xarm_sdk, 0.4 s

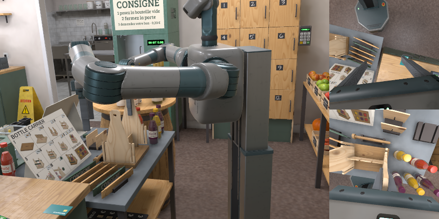R 390 -435 219, 0 0 -100, -35 -94 0, 10. L 544 119 360, 0 0 -100, 0 100 0, 128. Base. Camera 383 1298 724, -10 -96 -28, -99 12 -5
right.set_servo_cartesian([390.2, -435.4, 219.4, 180.0, 0.0, -20.4])
right.set_gripper_position(66)
left.set_servo_cartesian([544.0, 119.0, 359.8, 179.9, -0.1, -180.0])
left.set_gripper_position(850)
base.move(0.0, 0.0, 0.0)

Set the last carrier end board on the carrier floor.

right.set_servo_cartesian([389.3, -437.0, 218.5, 179.9, -0.2, -20.4])
right.set_gripper_position(0)
left.set_servo_cartesian([544.0, 118.9, 359.7, 179.9, -0.1, -180.0])
base.move(0.1, -0.1, 0.0)
